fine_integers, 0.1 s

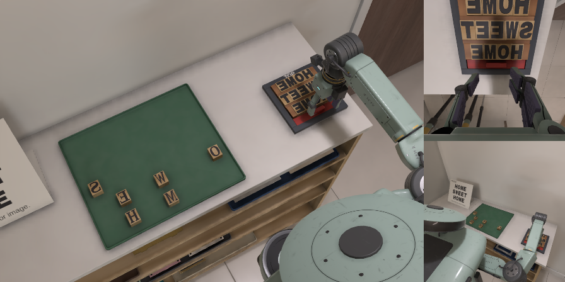R 515 -397 80, 0 0 -100, -16 -99 0, 62. Base. Camera 147 267 1226, 36 -27 -89, -61 -79 -1
51506,-39688,7978,31307,-2485,66,6186,0,0,0

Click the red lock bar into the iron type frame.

50491,-36867,11492,31302,-2472,57,6186,-20,-16,0
